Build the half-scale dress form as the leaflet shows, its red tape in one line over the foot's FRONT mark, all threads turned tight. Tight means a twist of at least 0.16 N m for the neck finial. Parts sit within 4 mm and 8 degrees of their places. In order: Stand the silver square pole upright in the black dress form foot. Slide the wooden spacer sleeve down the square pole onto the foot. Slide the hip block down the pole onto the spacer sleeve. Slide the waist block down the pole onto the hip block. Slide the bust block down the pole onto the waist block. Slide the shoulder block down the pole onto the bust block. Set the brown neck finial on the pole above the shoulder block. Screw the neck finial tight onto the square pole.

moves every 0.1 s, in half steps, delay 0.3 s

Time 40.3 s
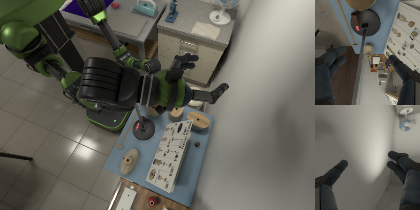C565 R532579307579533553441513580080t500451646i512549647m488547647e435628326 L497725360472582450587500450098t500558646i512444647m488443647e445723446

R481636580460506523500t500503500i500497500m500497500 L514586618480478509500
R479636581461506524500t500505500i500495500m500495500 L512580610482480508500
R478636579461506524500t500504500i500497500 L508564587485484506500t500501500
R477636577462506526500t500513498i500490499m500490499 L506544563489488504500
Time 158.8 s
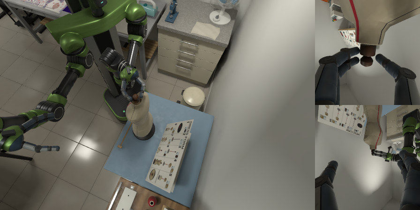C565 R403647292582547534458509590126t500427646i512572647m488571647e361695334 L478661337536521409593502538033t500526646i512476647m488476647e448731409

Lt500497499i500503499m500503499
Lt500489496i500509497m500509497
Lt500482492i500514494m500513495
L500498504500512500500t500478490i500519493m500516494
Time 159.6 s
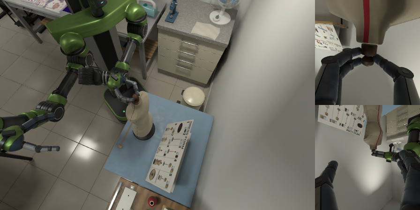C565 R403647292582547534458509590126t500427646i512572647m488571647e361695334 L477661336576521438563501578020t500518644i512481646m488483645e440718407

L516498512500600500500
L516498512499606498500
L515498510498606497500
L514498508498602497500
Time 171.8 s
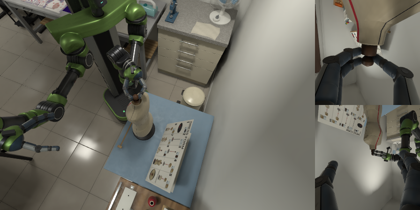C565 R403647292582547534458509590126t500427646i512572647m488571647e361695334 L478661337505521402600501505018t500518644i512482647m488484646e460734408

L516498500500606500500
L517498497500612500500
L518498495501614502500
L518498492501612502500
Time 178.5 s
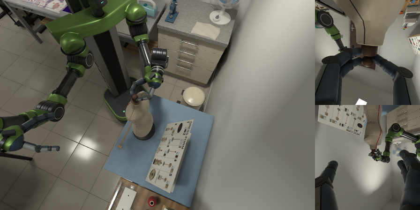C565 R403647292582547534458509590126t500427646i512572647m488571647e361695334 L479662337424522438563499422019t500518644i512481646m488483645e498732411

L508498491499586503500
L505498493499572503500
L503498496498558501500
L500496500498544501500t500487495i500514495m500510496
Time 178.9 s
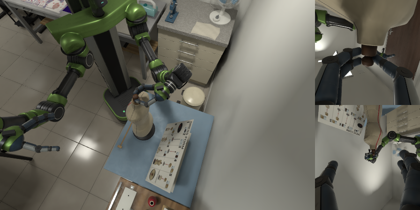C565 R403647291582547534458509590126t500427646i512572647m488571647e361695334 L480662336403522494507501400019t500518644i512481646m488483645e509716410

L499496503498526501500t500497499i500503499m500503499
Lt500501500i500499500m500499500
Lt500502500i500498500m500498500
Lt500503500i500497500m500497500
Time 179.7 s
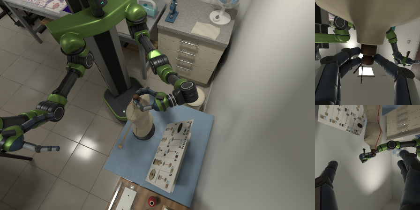C565 R403647292582547534458509590126t500427646i512572647m488571647e361695334 L481661335407521529470500405026t500521644i512478647m488480646e508689408

hold
Lm500499500
Lt500502501m500498501
hold
Lt500503501m500498501
hold
L499500507500490500500m500499500
L499500507500476500500m500499500
L500500512500460500500
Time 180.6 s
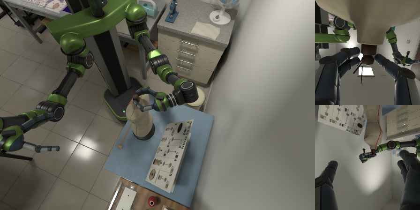C565 R403647292582547534458509590126t500427646i512572647m488571647e361695334 L481661335407521529470500404030t500524645i512476647m488477647e508688408

L499498514500446500500
L498498517500434500500
L496498518498420501500
L495498519498408501500
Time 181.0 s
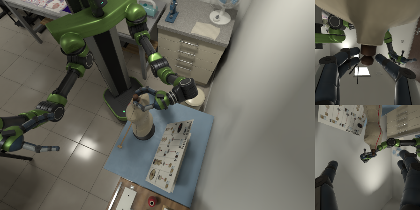C565 R403647291582547534458509590126t500427646i512572647m488571647e361695334 L481662335404521518481500402032t500525645i512476647m488476647e509699408

L490498519497398499500
L487496519497392499500
L487494517498390501500
L486494515498392501500
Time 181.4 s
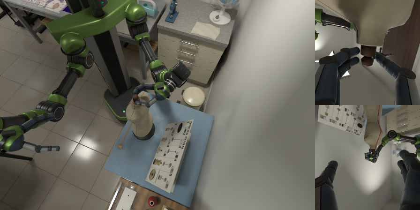C565 R403647292582547534458509590126t500427646i512572647m488571647e361695334 L481662336405522476525501403032t500525645i512476647m488476647e508721411

L486494512498396501500
L485496511498400501500
L486498508500400500500
L485500506500400500500
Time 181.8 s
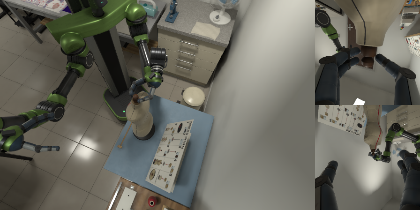C565 R403647292582547534458509590126t500427646i512572647m488571647e361695334 L479662337438521425577500436032t500525645i512476647m488476647e494733411

L483500503503398501500
L480500502503392501500
L480498497503392498500
L480496497503396496500
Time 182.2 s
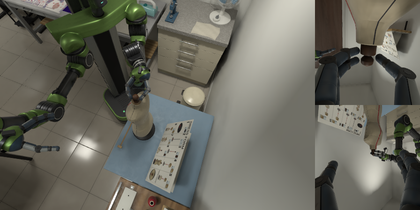C565 R403647292582547534458509590126t500427646i512572647m488571647e361695334 L479662337489520403599501489032t500525645i512476647m488476647e468735408

L484496495503408496500
L486496496501422497500
L492496498499442498500t500493500i500508500m500508500
L496496500499466498500t500498500i500502500m500502500
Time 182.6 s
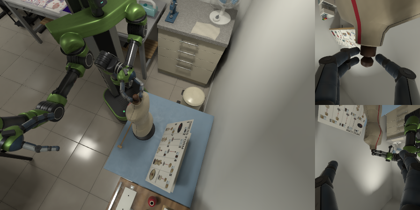C565 R403647292582547534458509590126t500427646i512572647m488571647e361695334 L478662337546521414588501548032t500525645i512476647m488476647e446729409

L499498503500484500500t500491497i500507498m500507498
Lt500484493i500512495m500512495
L500498504500508500500t500477489i500518493m500518493
L501498506500526500500t500480491
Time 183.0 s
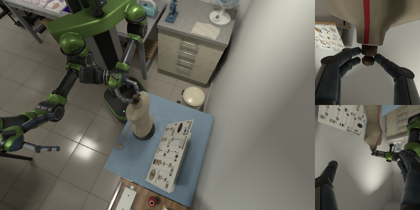C565 R403647291582547534458509590126t500427646i512572647m488571647e361695334 L477662336575520437564500577025t500522645i512480647m488480647e440719407

L505498509500548500500i500518494
L510498513501568502500
L512500514500584500500t500482493
L515500514500598500500i500518493
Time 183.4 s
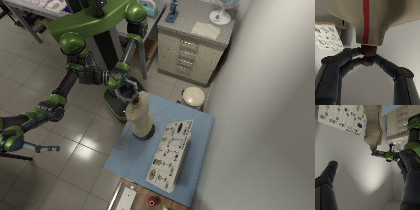C565 R403647291582547534458509590126t500427646i512572647m488571647e361695334 L477662336574520435566500575019t500518643i512481646m488483645e440720407

L516498512499606498500
L515498510498606497500
L516498507498602497500
L513498507499600498500
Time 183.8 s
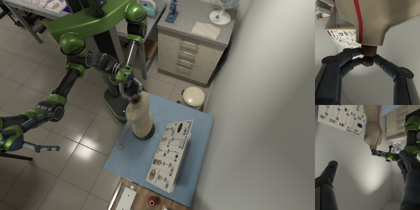C565 R403647292582547534458509590126t500427646i512572647m488571647e361695334 L478662337538521410592501539018t500517643i512481646m488483645e448730409

L514498504501600497500
L514498504501602497500
L516498500502606499500
L517498497501610502500
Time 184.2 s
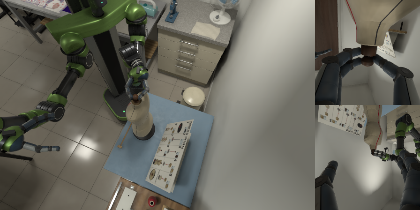C565 R403647291582547534458509590126t500427646i512572647m488571647e361695334 L479662337481520404598500481018t500517643i512481646m488483645e472735408

L518498495501612502500
L517498493499610503500
L516498491499606503500
L513498490499596503500
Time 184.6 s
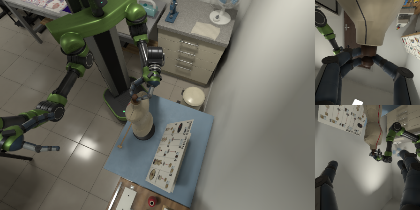C565 R403647292582547534458509590126t500427646i512572647m488571647e361695334 L479662337431522432570500429018t500518643i512481646m488483645e498732411

L508498491499588503500
L505498493499574503500
L502498495498560501500
L501498497498548501500t500487495i500514495m500512496
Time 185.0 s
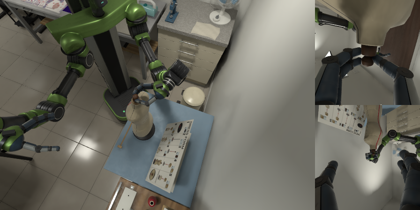C565 R403647292582547534458509590126t500427646i512572647m488571647e361695334 L480662336404522485515501401018t500517643i512481646m488483645e509717410

L499496503497530499500t500495499i500505499m500504499
Lt500501500i500499500m500499500
L499498507497504499500t500502500i500498500m500498500
Lt500502500i500498500m500497500
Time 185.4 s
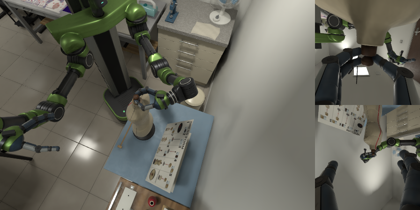C565 R403647291582547534458509590126t500427646i512572647m488571647e361695334 L481662335405521524476501403019t500518643i512481646m488483645e508694408

L500498504
Lt500501500
hold
hold
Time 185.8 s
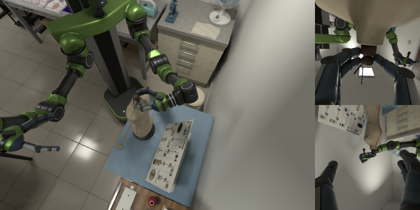C565 R403647292582547534458509590126t500427646i512572647m488571647e361695334 L481662335407521530469500405024t500520644i512479646m488480646e507688408

hold
L501498506501486502500
L503500510501472502500
L502502512501456502500
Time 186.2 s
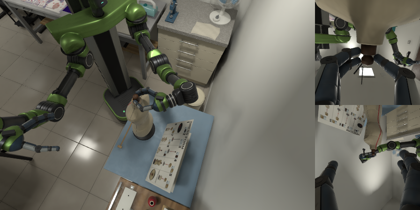C565 R403647292582547534458509590126t500427646i512572647m488571647e361695334 L481662335407521530470500405026t500521644i512478646m488479646e507687408

L500500516500442500500i500499500m500499500
L498498517500432500500t500502501i500498500m500498500
L495498519498416501500t500503501m500497500
L493498520498406501500i500498500
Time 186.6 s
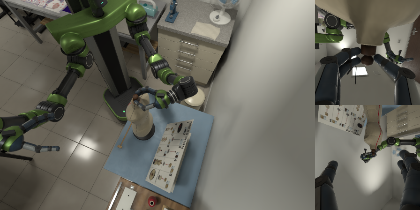C565 R403647291582547534458509590126t500427646i512572647m488571647e361695334 L481662335403521514486500401026t500521644i512478646m488479646e509700408

L488496520498396501500t500502501m500498501
L487494519498390501500t500502501
L487494517498388501500
L487494514498392501500
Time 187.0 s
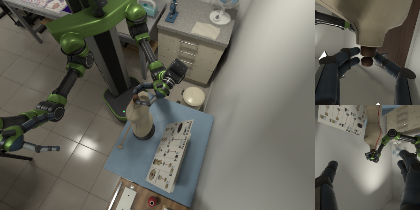C565 R403647292582547534458509590126t500427646i512572647m488571647e361695334 L481662336408522466535501406031t500524645i512476647m488476646e508722412

L486494512498396501500
L487496510500400500500
L486498508500400500500
L483500507503400501500
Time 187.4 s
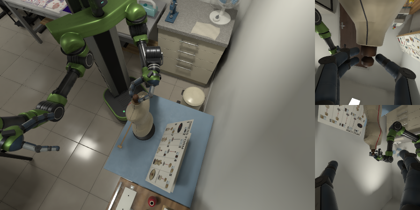C565 R403647292582547534458509590126t500427646i512572647m488571647e361695334 L479662337446521418584500445033t500525646i512476647m488476647e493734411

L481500504503396501500
L479500500504392500500
L480498497503392498500
L481496495503398496500
